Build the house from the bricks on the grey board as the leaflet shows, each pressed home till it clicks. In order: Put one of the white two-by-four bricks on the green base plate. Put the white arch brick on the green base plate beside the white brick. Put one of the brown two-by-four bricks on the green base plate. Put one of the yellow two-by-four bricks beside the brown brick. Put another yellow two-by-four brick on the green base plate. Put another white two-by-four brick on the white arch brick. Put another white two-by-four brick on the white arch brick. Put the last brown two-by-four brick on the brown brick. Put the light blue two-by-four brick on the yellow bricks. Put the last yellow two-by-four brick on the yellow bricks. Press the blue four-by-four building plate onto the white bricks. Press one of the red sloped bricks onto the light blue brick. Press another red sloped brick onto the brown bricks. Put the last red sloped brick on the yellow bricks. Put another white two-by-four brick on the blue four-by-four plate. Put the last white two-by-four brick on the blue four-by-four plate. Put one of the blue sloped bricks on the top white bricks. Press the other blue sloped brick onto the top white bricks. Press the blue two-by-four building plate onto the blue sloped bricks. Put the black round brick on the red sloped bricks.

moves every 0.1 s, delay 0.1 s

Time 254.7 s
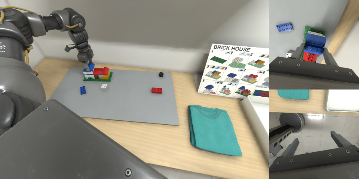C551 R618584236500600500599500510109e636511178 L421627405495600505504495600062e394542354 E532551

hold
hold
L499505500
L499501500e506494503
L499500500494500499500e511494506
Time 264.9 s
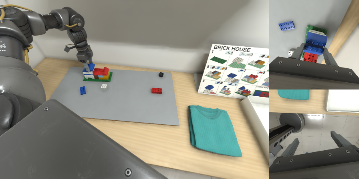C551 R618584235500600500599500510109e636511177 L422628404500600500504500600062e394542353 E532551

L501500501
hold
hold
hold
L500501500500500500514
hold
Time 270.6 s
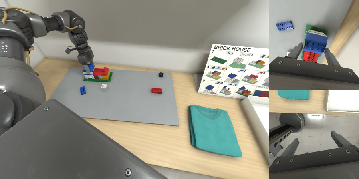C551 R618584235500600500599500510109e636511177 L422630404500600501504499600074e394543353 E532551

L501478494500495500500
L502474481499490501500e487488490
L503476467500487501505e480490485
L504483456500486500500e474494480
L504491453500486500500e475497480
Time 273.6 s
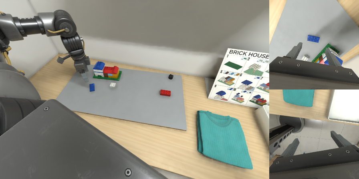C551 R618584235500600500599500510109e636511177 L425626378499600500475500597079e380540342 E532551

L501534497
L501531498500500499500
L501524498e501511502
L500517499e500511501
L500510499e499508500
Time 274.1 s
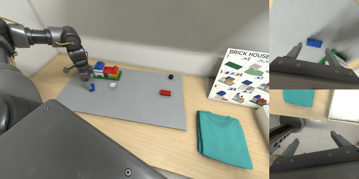C551 R618584235500600500599500510109e636511177 L425640377500600500475500597079e382545344 E532551

L500505500e499505500
L500502500
hold
hold
hold
L501509500500499500500e501507501
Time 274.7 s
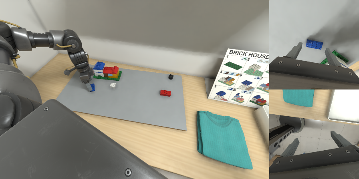C551 R618584235500600500599500510109e636511177 L425642377500600500475500597079e382547344 E532551

L501517501500498500500
L500520501
L500515501
L500509499
hold
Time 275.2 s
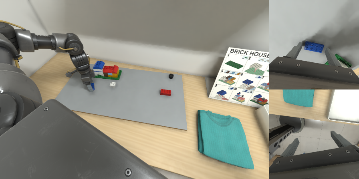C551 R618583235500600500599500510109e636510177 L425647377500600500473500596079e383549345 E532551

hold
L500500500500500500460
L500500500500500500460
L500500500500500500460
L500500500500500500460
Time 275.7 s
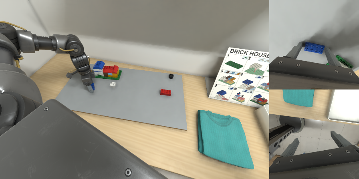C551 R618583235500600500599500510109e636510177 L426647377500600500473500596070e383549345 E532551

L500500500500500500460
L500500500500500500490
L500500500500500500490
L500500500500500500490
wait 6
L500490500500502500500
L500479501500505500500
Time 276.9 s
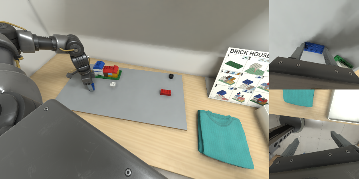C551 R618583235500600500599500510109e636510177 L425646377500600500474500597063e383549345 E532551

L501466504500507500500
L503458508500508500500
L506454517500509500500
L508457527500509501500
L512465538500509501500e528477519
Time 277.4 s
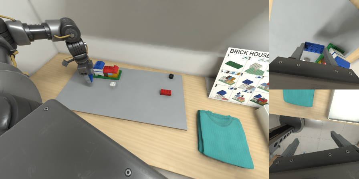C551 R618583236500600500599500510109e636510177 L427627384500600500488500599063e384543346 E532551

L514474546500509500500e535475522
L514482547500509500500e540478523
L513489544500509500500
L511497536501509500500
L508503528501509500500
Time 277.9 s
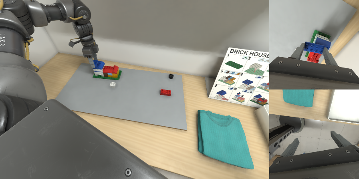C551 R618583235500600500599500510109e636510177 L434618405500600499504501600063e402534356 E532551

L504508517501508500500
L502509509501507500500
L500508502500505500500
L501505500
hold
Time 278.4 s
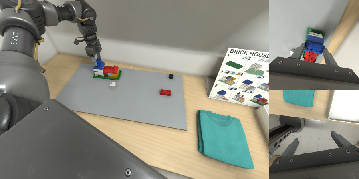C551 R618583235500600500599500510109e636510177 L435622410500600500514500599063e407536359 E532551

L500501500
hold
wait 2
L500502500
L500504500
L500505500
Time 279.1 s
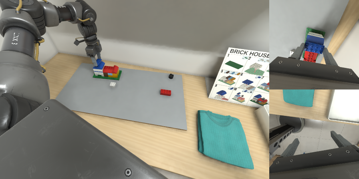C551 R618583235500600500599500510109e636510177 L435623410500600500514500599063e408536359 E532551

L500504500
L500504500
L500504500
L500504500
L500504500500499500500
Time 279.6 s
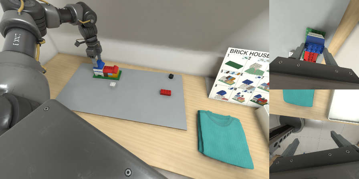C551 R618583236500600500599500510109e636510177 L435624410500600500514500599063e408537359 E532551

hold
hold
L499501500
L499500500500500500510
L500499500500500500509
hold
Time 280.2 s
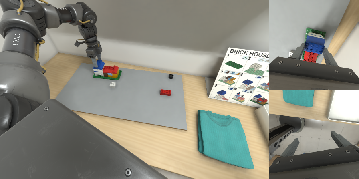C551 R618583235500600500599500510109e636510177 L435624410500600500514500599071e407537359 E532551

L500499500
L500499500
L500495500
L500490500
L500490500
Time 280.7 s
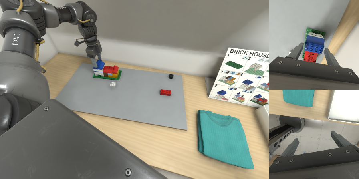C551 R618583235500600500599500510109e636510177 L435622410500600500514500599072e407536358 E532551

L500494499
hold
hold
L500500500500500500466
hold
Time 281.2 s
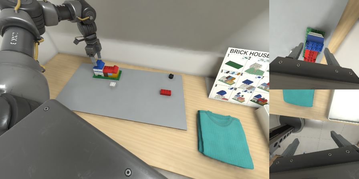C551 R618583235500600500599500510109e636510177 L435621410500600500514500599066e407535358 E532551

hold
hold
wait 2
L500501500
L500504500
L500508500
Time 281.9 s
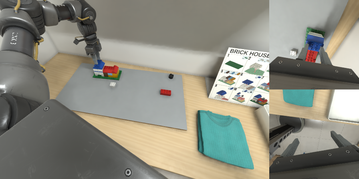C551 R618583235500600500599500510109e636510177 L435621410500600500514500599038e407536358 E532551

L500514500
L499519500
L499520500
L499517500
L499510500
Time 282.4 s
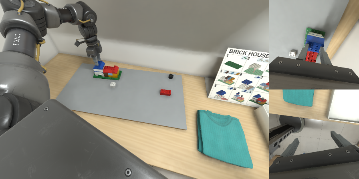C551 R618583236500600500599500510109e636510179 L435623412500600501514499599038e408537361 E532551

L499503500
L499501500
hold
hold
hold
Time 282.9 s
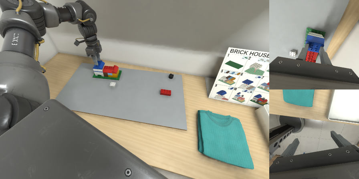C551 R618583236500600500599500510109e636510177 L435623410500600500514500599038e407537359 E532551

hold
L505494500500501500500
L511487499500502500500
L526486497500503500500e515488504
L539491494500504500509
L549494493500504500500
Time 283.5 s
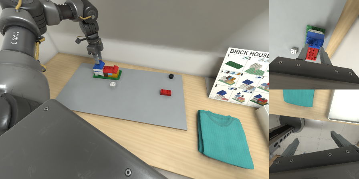C551 R618583235500600500599500510109e636510177 L442619409500600500517500599038e412533360 E532551

L553497493500504500500
L556498493500504500500
L554498493500504500500
L555497493500504500500
L555497492500504500500
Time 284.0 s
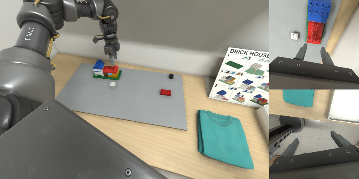C551 R618583235500600500599500510109e636510177 L468617406500600501524500597047e429532364 E532551

L556498492500504500500e544495503
L555497493500504500500
L555497493500504500500
L553498493500504500500
L548500494500504499500
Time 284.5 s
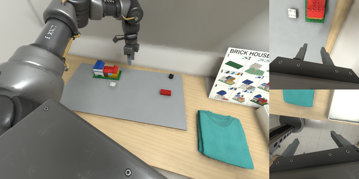C551 R618583235500600500599500510109e636510177 L496616402499600500530500595047e453531365 E532551

L541502495500504499500
L526507496
L514510498
L504508500
hold
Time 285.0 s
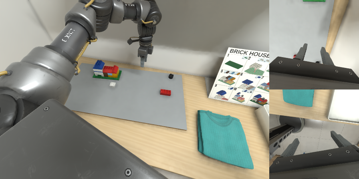C551 R618583235500600500599500510109e636510177 L511619400500600500534500594047e465534363 E532551

hold
hold
hold
B500500495
L500500500 B500500482
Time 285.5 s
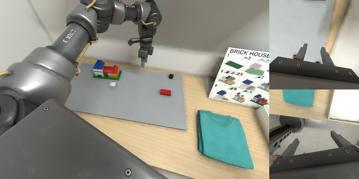C551 R618583235500600500599500510109e636510177 L511619400500600500534500594047e464534363 E532551

R500500499 L501500499 B500500464
L503499498 B500500449
B500500440
B500500441
R500500499 B500500448
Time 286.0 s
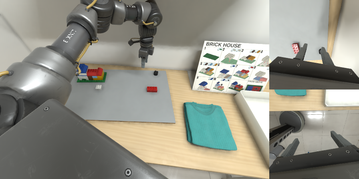C551 R618583235500600500599500510109e635510177 L511619400500600500534500594047e464534364 E532551

R498499500 B500500462
B500500480
R498499502
L498501501
L498500501
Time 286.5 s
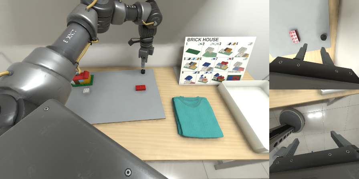C551 R618583235500600500599500510109e636510177 L511619400500600500534500594047e465534363 E532551

hold
hold
hold
R500500501
R500500501
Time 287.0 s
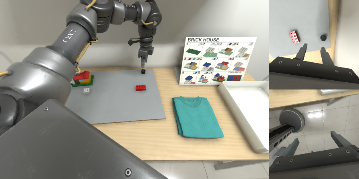C551 R618583235500600500599500510109e636510177 L511619400500600500534500594047e464534364 E532551

hold
hold
L500501501
L501506506
L501514512
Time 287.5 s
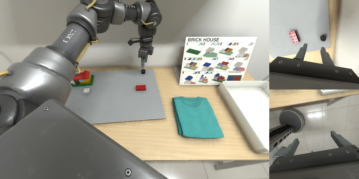C551 R618583236500600500599500510109e636510177 L511620401500600500534500594047e465535364 E532551

L502524518
L503532523
L503535523
L503532521500501500500
L502525515
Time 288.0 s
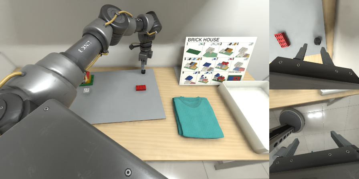C551 R618583235500600500599500510109e636510177 L512634411500600499534501594047e479549360 E532551

L502518510
L501512505
L500507502
hold
L500501500
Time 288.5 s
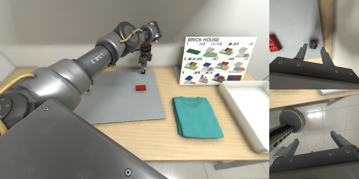C551 R618583235500600500599500510109e636510177 L513640414500600500535500594047e486556357 E532551

hold
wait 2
L499503499
L498506497
L498512497
L499515499
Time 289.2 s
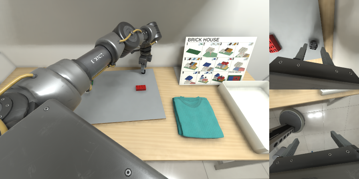C551 R618583235500600500599500510109e636510177 L512642413500600500535500594047e484557358 E532551

L499512500
hold
hold
L500500500500500500460
L500500500500500500460
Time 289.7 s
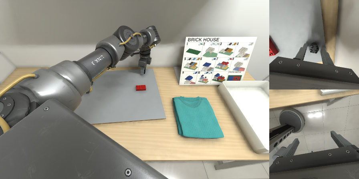C551 R618583235500600500599500510109e636510177 L512646413500600500535500594047e485560357 E532551

L500500500500500500460
L500500500500500500469
hold
hold
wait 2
L497491500500499500500
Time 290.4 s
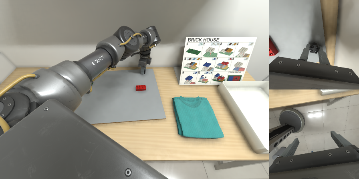C551 R618583235500600500599500510109e636510177 L512646413500600500535500594030e485560357 E532551

L492483499500497500500
L477481496500495500500
L463485492500495500500
L452486491500495499500e424476521
L447488489499494499500e426480514
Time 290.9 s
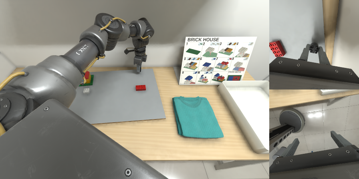C551 R618583235500600500599500510109e636510177 L499638411500600501528499596030e462549365 E532551

L445490488499494500500
L446491488499494500500
L445491488500494500500
L444491488500494500500
L445491489499494500500
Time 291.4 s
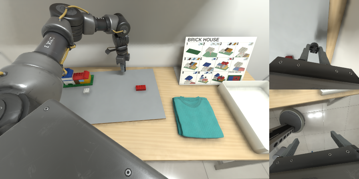C551 R618583235500600500599500510109e636510177 L472633405500600501518499598030e429544366 E532551

L445491489499494500500
L446491489500494501500e451490485
L445491489500494501500e455486483
L445491489499494500500
L445491489499494500500
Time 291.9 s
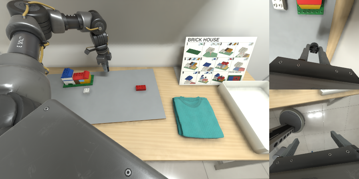C551 R618583235500600500599500510109e636510177 L444629399500600500507500600030e404540358 E532551

L445491489500494500500
L445491489500495500500
L449492489500495500500
L455493490500494501500
L462496492500494501500
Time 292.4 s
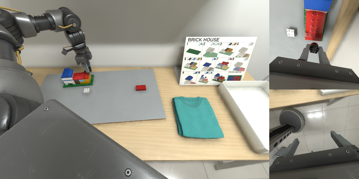C551 R618583236500600500599500510109e636510177 L419625394501600500498500600030e385542346 E532551

L470499494500494501500
L480503497500494500500
L488506498500495500500
L495506499
L499504500
